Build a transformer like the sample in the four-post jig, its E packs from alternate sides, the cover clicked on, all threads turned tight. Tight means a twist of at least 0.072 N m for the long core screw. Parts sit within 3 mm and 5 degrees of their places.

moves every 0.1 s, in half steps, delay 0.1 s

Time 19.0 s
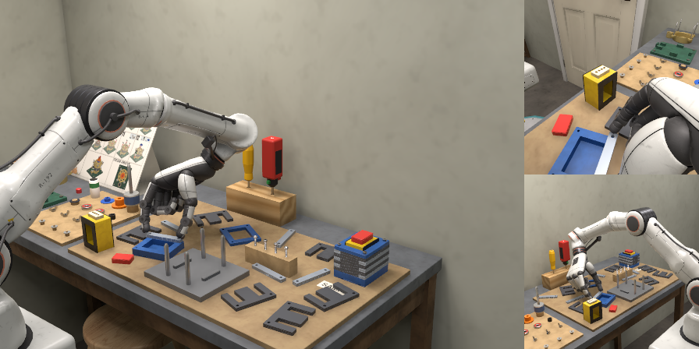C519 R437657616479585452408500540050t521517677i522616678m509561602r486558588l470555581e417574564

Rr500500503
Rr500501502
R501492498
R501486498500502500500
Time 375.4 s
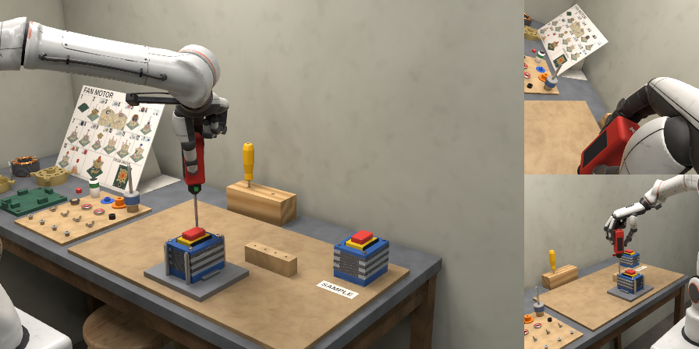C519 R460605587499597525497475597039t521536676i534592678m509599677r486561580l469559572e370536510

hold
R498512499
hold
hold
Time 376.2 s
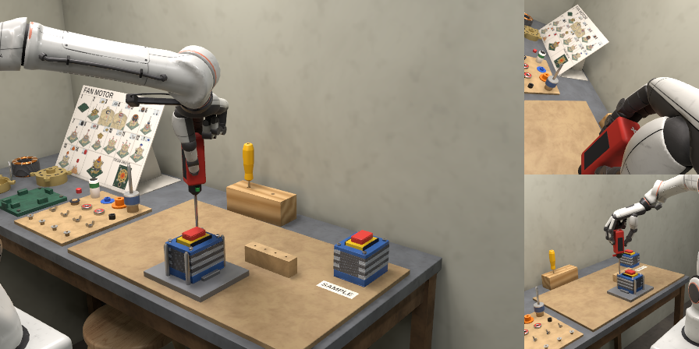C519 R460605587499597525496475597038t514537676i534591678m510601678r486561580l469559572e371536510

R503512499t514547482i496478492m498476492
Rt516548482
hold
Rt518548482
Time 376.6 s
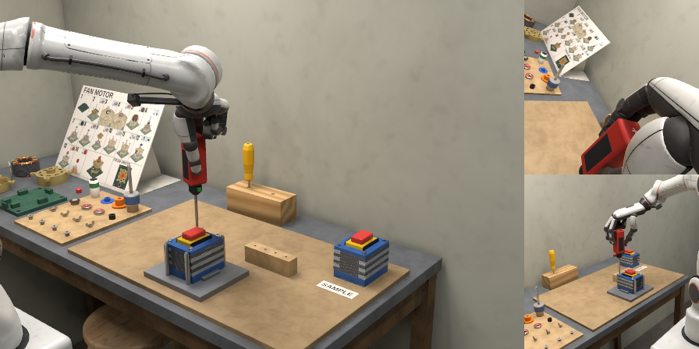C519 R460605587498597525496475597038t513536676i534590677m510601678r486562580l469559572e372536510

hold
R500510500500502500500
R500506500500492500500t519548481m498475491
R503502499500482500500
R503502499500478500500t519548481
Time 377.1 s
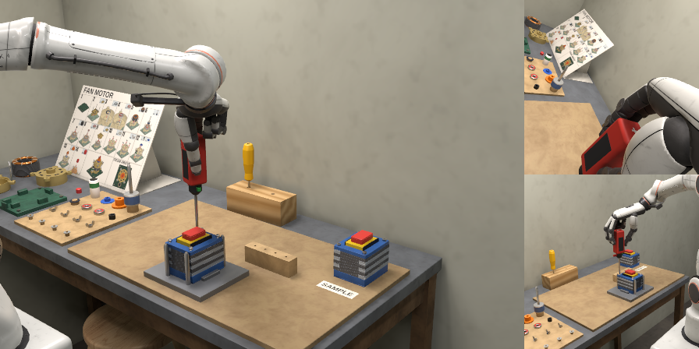C519 R460605587496597524488476596038t516536676i534591677m509600678r486561580l469559572e375536511

R500500500500478500500
R500500500501486503500m499477492
R498502499501496503500
hold
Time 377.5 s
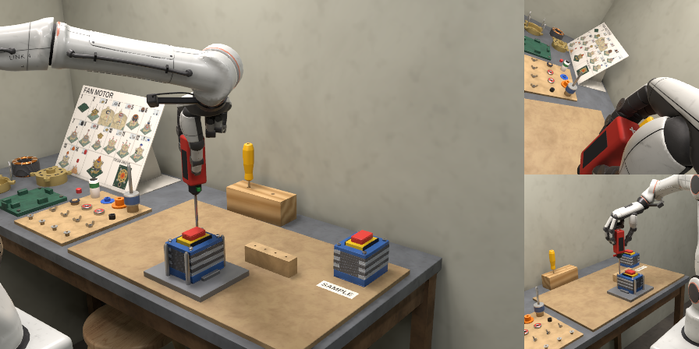C519 R461605587493597523476476594039t521536676i534592678m508599678r486561580l469559572e381537513

hold
R498500499501488503500
R500500500501476503500
R502500501501470503500i496475491m500480493
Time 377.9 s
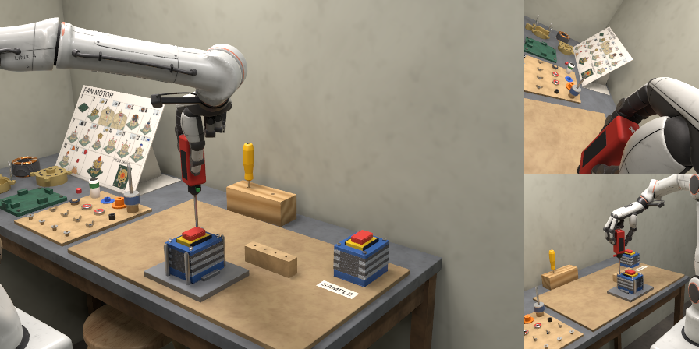C519 R460605587491597523467476591038t525536676i534593678m508598677r486561580l469559572e385538514

R500500500499470502500
R500496500499482502500t505548481
R498492499
R497490498t500548481m500484494
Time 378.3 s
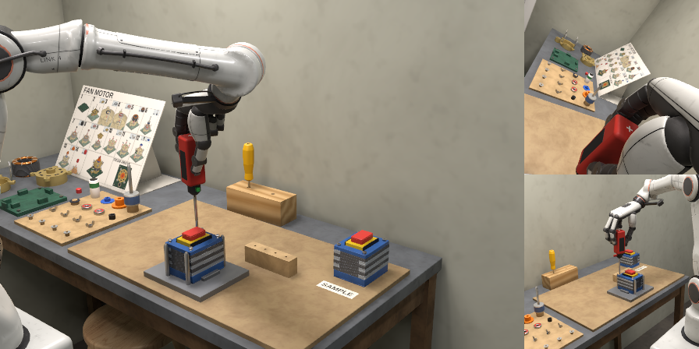C519 R461605587488597521454476586038t529536676i533593678m508596677r486561580l469559572e391539516

hold
R498496499
Rt499548481
hold
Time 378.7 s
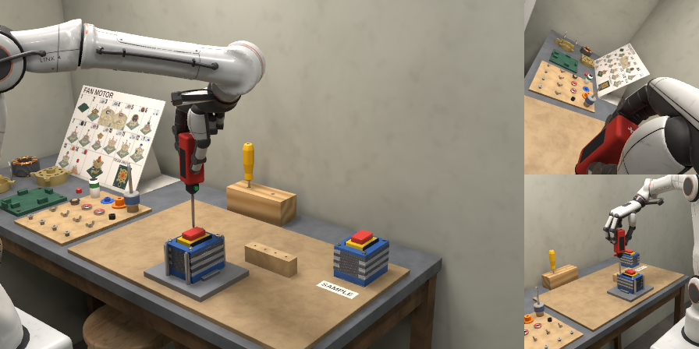C519 R460604587488597521455476586038t529536676i533593678m507596677r486561580l469559572e391539516

R498490499
R501484498t498548481
R508482491500506500500
R520484480501514498500
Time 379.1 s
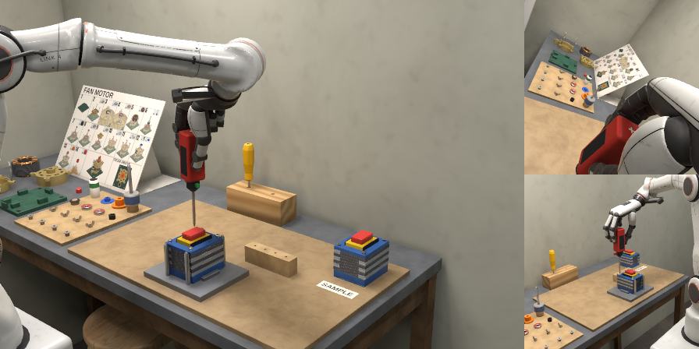C519 R461602587488597521455476586038t525536676i533593678m507597677r486561580l469559572e391539516

R540488461502526497500
R553494451501536496500
R547502457499532497500
R529508474499520497500t501547481i497475491m501481493
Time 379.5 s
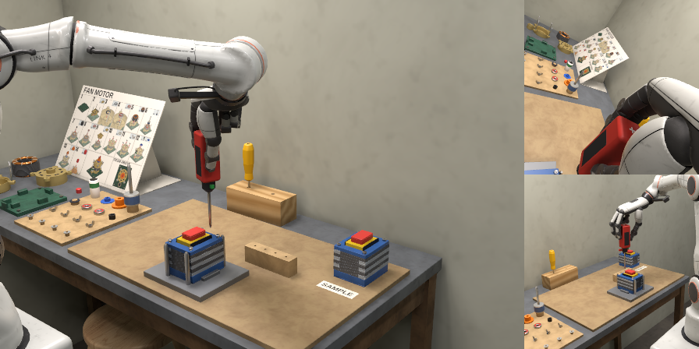C519 R470601580494597523474476593038t523536676i533593678m507598677r486561580l469559572e389538514

R512506489499510497500
hold
R498496499499500497500
hold
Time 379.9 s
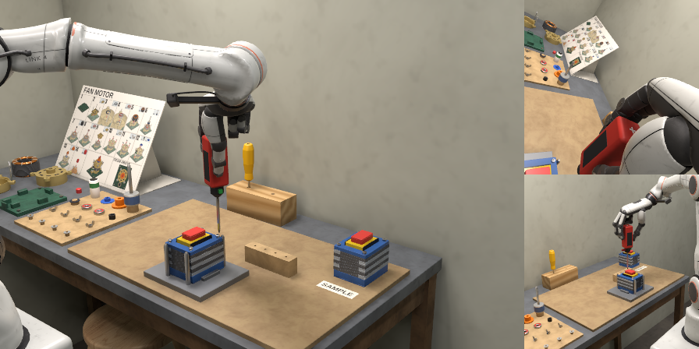C519 R473602577496597524480476595038t521536676i534592678m509599677r486561580l469559572e387538512

R497496498498504499500
R495498497500520500500
R492498497500536500500
R493498496500528500500
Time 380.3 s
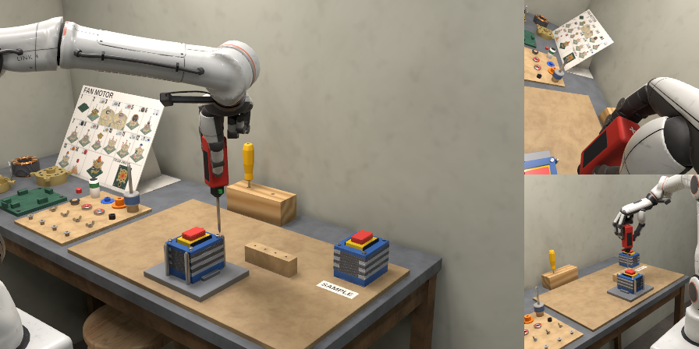C519 R473603577498597523489476597038t520536676i534592678m509599678r486561580l469559572e384537512

R495496497
hold
hold
R498498499500502500500
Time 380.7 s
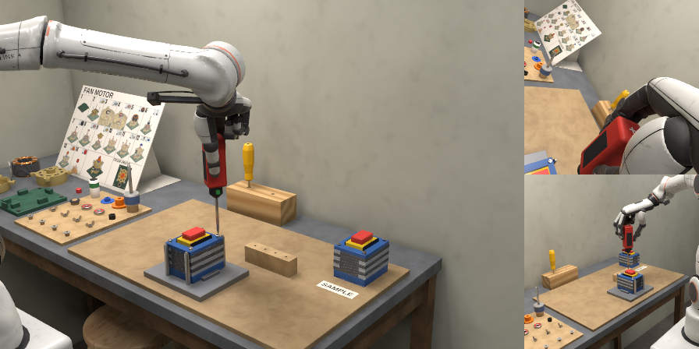C519 R473603577500597523498477597038t520536676i534592678m509599678r486561580l469559572e378536511

hold
R498500499
R498504499
R498508499
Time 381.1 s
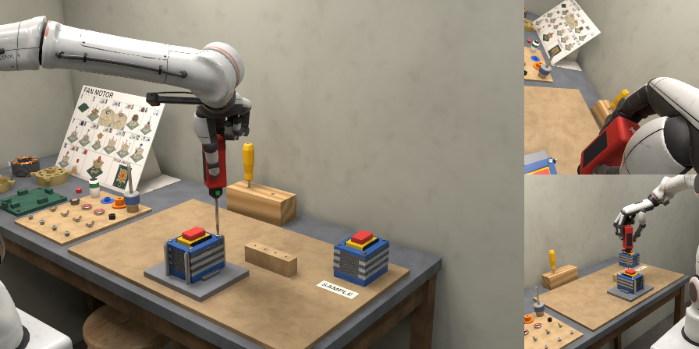C519 R472603577500597523499477597038t520536676i534592678m509599678r486561580l469559572e378536511

R498508499
R498508499
R498510499
hold
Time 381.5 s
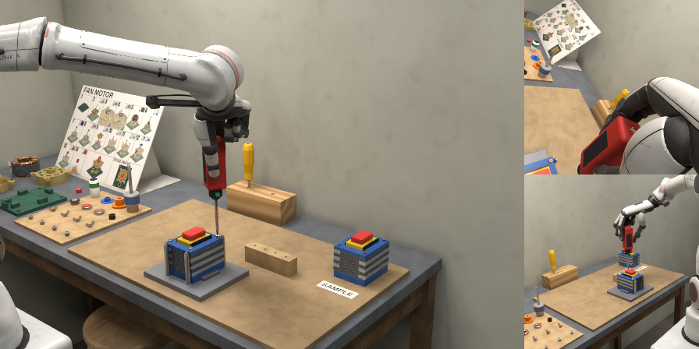C519 R472604577500597524499476597038t520537676i534592678m509600678r486561580l469559572e378536511

Rt506547482m499478492
hold
hold
hold
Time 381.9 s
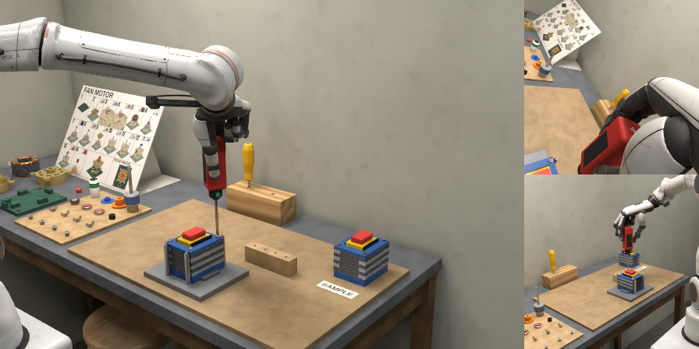C519 R472604577500597524499476597038t520537676i534592678m508600677r486561580l469559572e378536511

hold
R499510497
hold
R498510499
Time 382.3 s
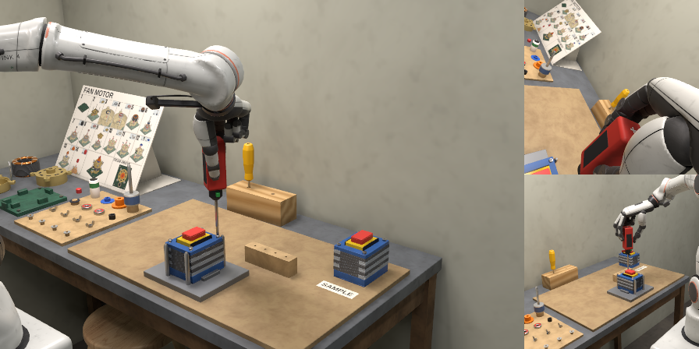C519 R472604577500597524498476597038t520537676i534592678m508600677r486561580l469559572e378536511

hold
hold
hold
hold
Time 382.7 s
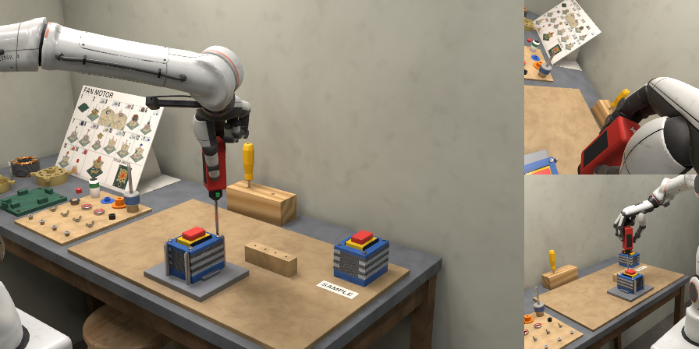C519 R472604577500597524498476597038t520537676i534592678m508600677r486561580l469559572e378536511

hold
R498510499
hold
R500512500
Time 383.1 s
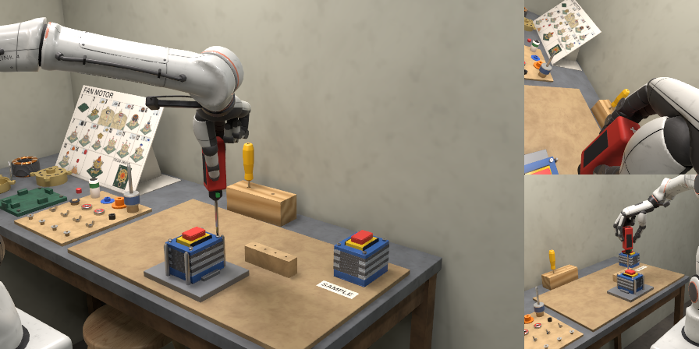C519 R472604577500597524498476597038t520537676i534592678m508600677r486561580l469559572e378536511

hold
hold
Rt507547482
hold
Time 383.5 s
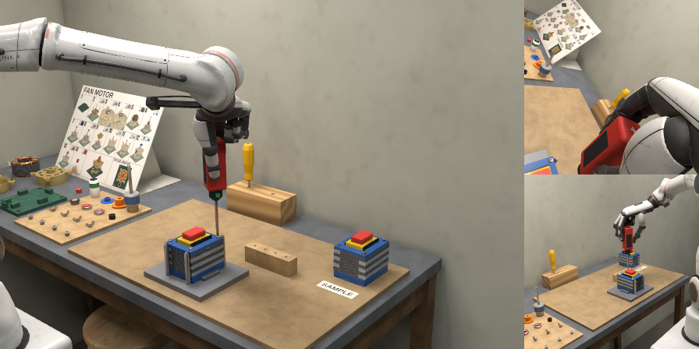C519 R472605577501597524498476597038t520537676i534592678m508600677r486561580l469559572e378536511

hold
hold
hold
hold
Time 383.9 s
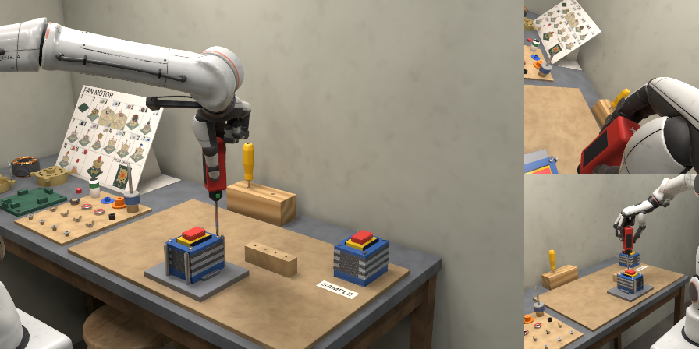C519 R472605577501597524498476597038t520537676i534592678m508599677r486561580l469559572e378536511

hold
R499512497
hold
hold
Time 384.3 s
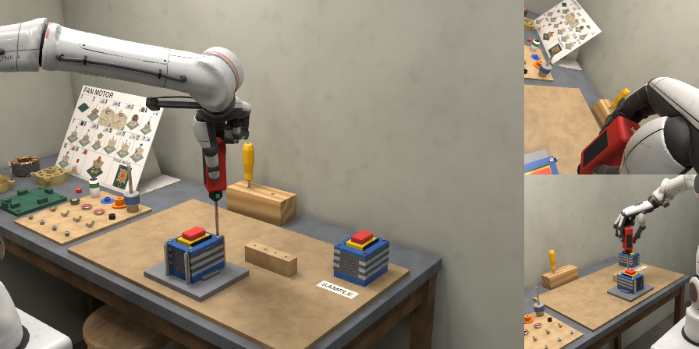C519 R472605577501597524498476597038t520537676i534592678m508599677r486561580l469559572e378536511

hold
hold
hold
R498510499499502502500
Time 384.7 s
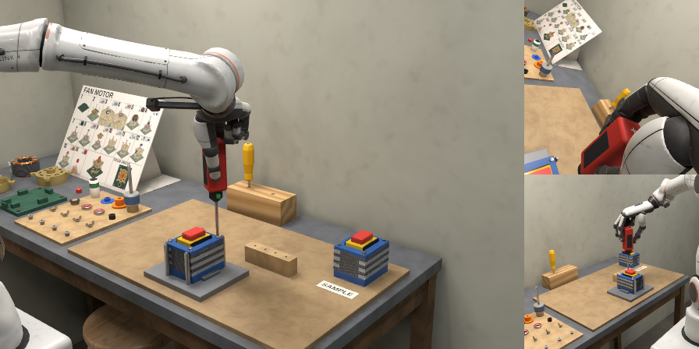C519 R472605577500597524498476597038t517537676i534592677m508600677r486561580l469559572e378536511

R500510500t513547482
hold
Rt517548482m499477492
hold
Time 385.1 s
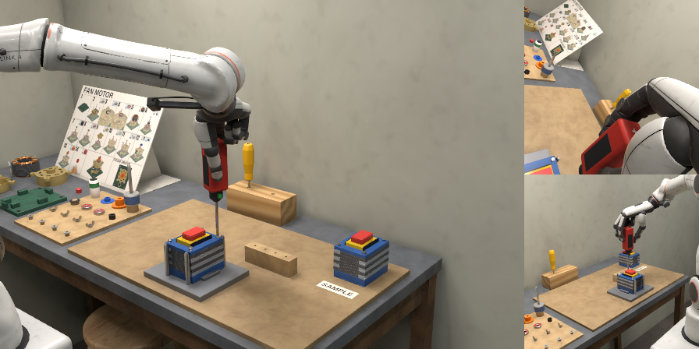C519 R472605577500597523497477597038t514536676i535590677m509600678r486562580l469559572e379536511

hold
R500506500500492500500t518548482
R501502498500480500500
R503502499501476503500t518548481
R500502500501476503500
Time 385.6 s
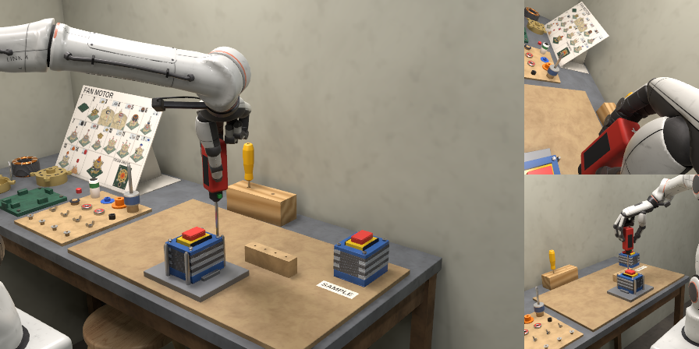C519 R472605577499597523489477597038t517536676i535591677m509600678r486561580l469559572e382537511

hold
hold
R497502501501500503500
hold
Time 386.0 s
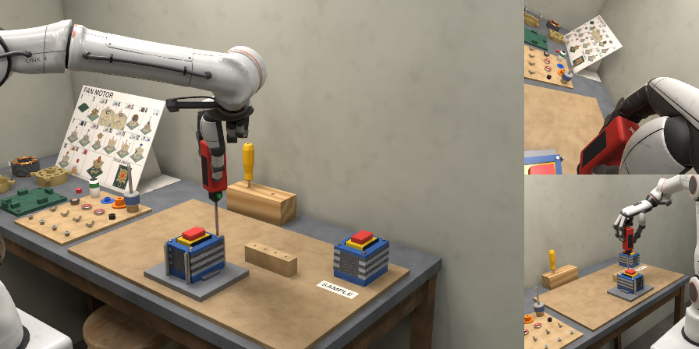C519 R473605577496597523479477595038t522536676i535592677m509598677r486561580l469559572e388538513

hold
R498502499500490500500
R498502499500480500500
R500502500501476503500t509548481i495474491m499480493
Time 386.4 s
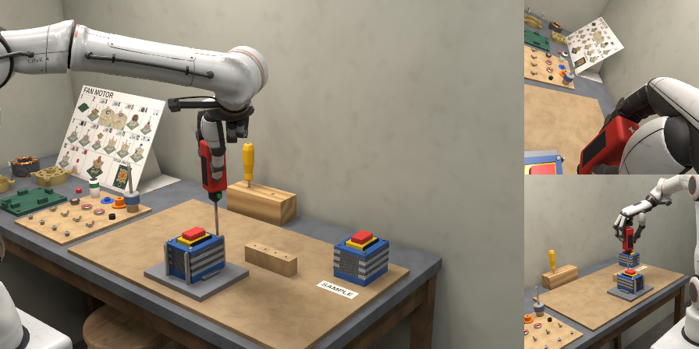C519 R472605577495597523475477594038t523536676i535592678m509598677r486561580l469559572e389538513

R500500500501476503500
R500496500501484503500
R497492501t503548481m501483494
hold
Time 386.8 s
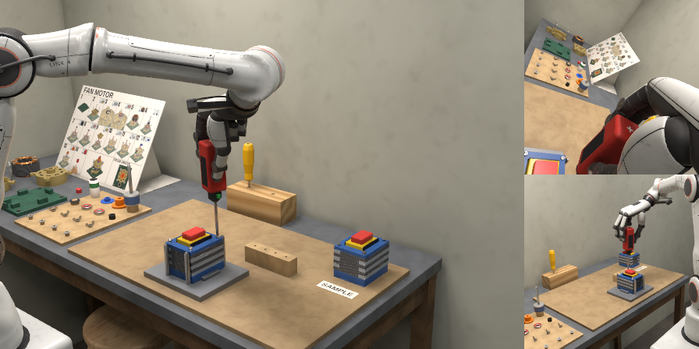C519 R473605577491597522460476589037t528536676i534593678m507596677r486561580l469559572e397541515

Rt501548481
hold
hold
Rt500548481
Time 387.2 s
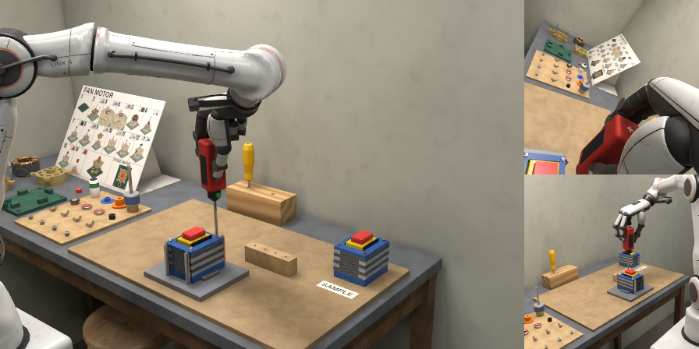C519 R472604577491597522460476589038t527536676i534593678m508596677r486561580l469559572e396541515

R498496499
R498490499
R498484499
R494482494500504500500
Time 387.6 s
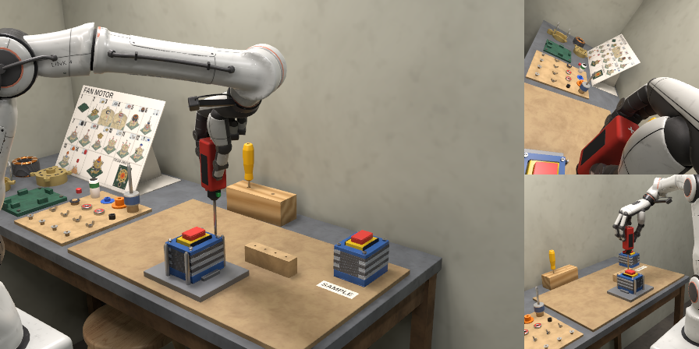C519 R472604577490597522460476589038t525536676i534593678m508597678r486561580l469559572e397541515

R487482487500508500500t501548481i496474491
R471476467500516500500
R456474450500524500500
R449488443499528502500
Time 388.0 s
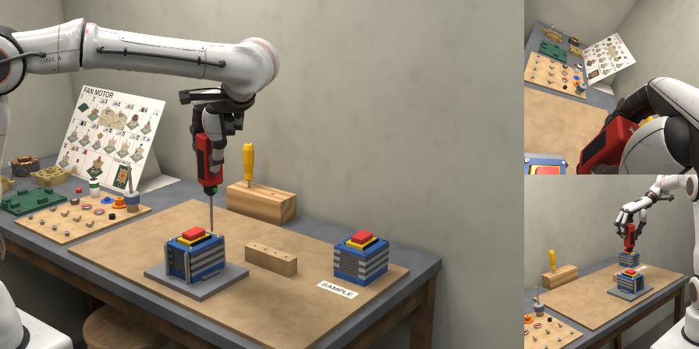C519 R470600574491597522466476591038t523536676i534592678m508598678r486561580l469559572e391539513

R451508447497526501500
R466516464497518501500
R481512478499510502500
R494506491
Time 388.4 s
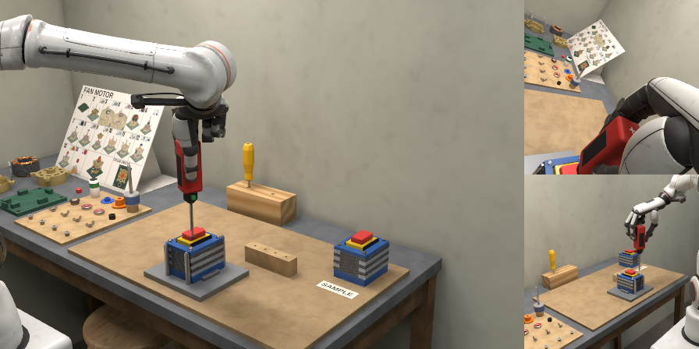C519 R460601563496597523484476596038t522536676i534592678m508598678r486561580l469559572e371536509

hold
hold
hold
R497500498499512497500
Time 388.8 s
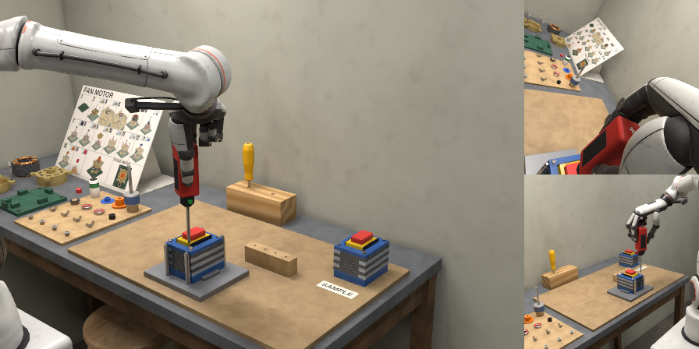C519 R460602562495597523485477596038t522536676i534592678m508598678r486561580l469559572e372536509

R495504497499524494500
R495502497501520496500t503547482m500480492
R497500498499508497500
R499502497
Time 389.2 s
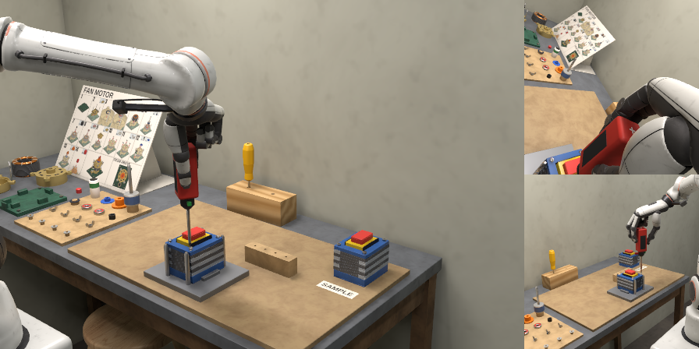C519 R459603562500597523496477597038t522536676i534592678m508598678r486561580l469559572e365536509

R500502500
R500506500
R500508500
R498512499
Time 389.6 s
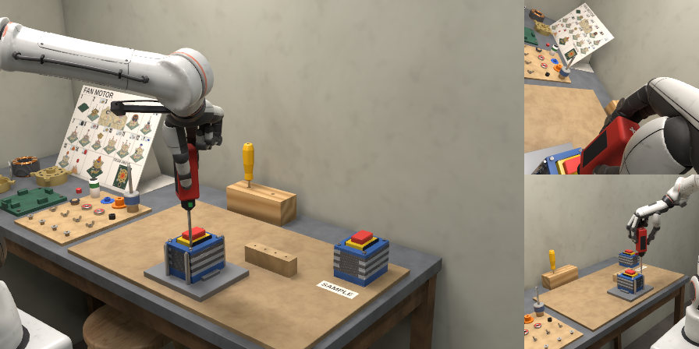C519 R460604562500597523496477597038t520537676i534592678m508599678r486561580l469559572e364536509

R500514500
R500514500
hold
hold
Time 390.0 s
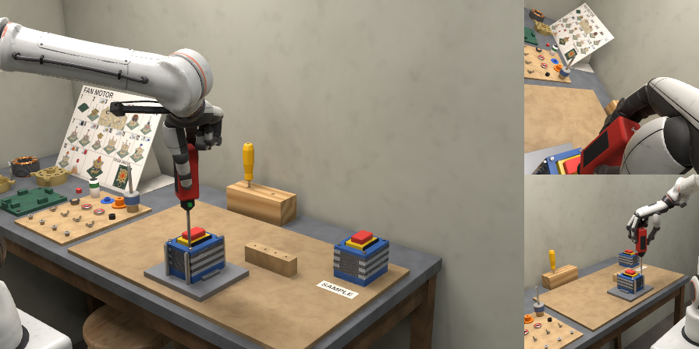C519 R459604562501597523496477597038t519537676i534592678m508600678r486561580l469559572e364536509

hold
hold
Rt507546482m500478492
hold
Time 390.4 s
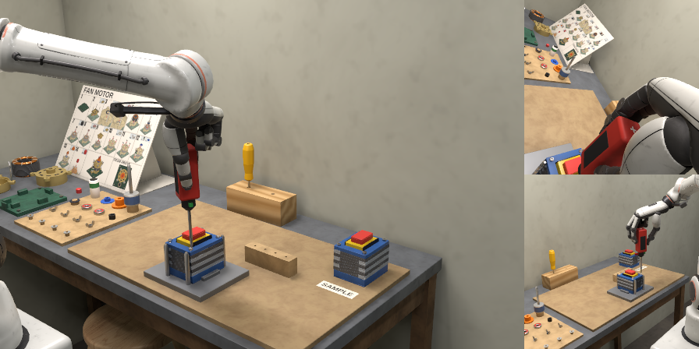C519 R459604562501597523496477597038t518537676i534592678m508600678r486561580l469559572e364536509

hold
hold
hold
Rt508547482
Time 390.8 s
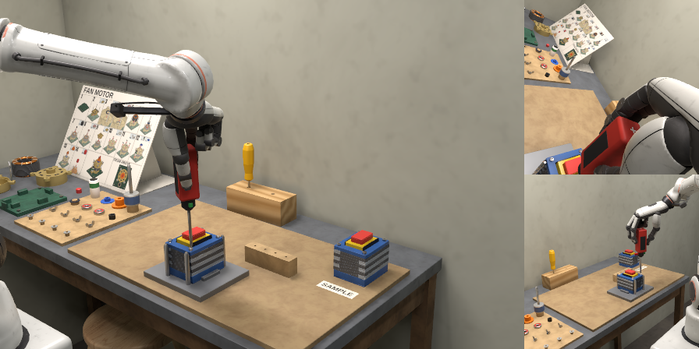C519 R459604562500597523496477597038t519537676i534592678m509600677r486561580l469559572e364536509

hold
hold
hold
hold
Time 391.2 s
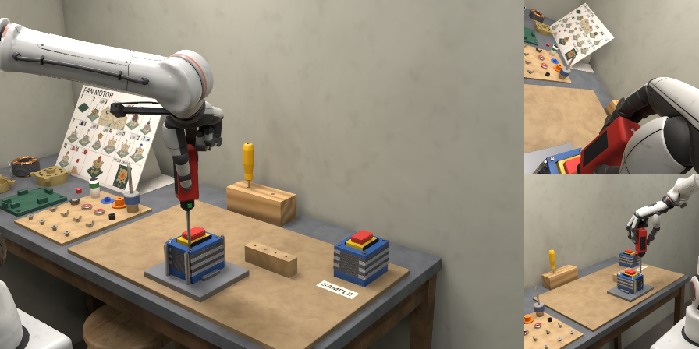C519 R459604562500597523496477597038t520537676i534592678m509599677r486561580l469559572e365536509

hold
hold
R500510500
hold
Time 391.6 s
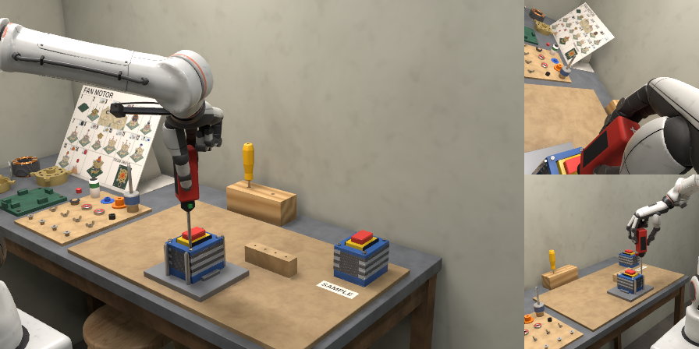C519 R459604562501597522496478597038t520537676i534592678m509599677r486561580l469559572e364536509

hold
hold
hold
Rt508547482
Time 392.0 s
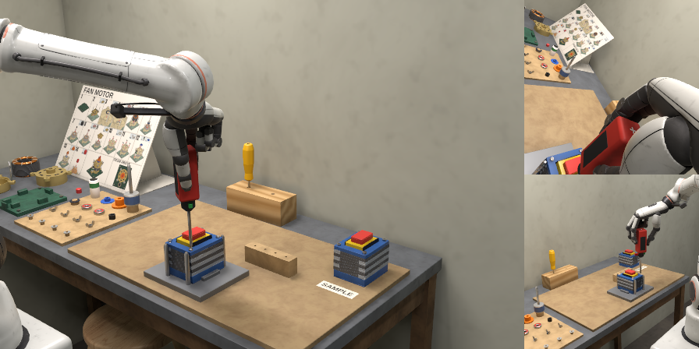C519 R459604562500597523496477597038t520537676i534592678m509599677r486561580l469559572e365536509

hold
R500510500
hold
R500512500
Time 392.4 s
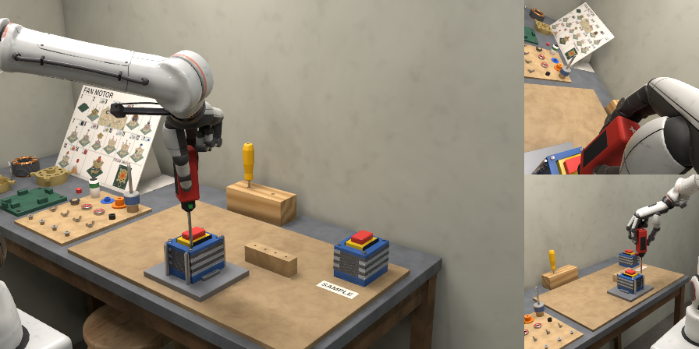C519 R460604562501597522496478597038t520537676i534592678m509599677r486561580l469559572e364536509

hold
hold
hold
hold
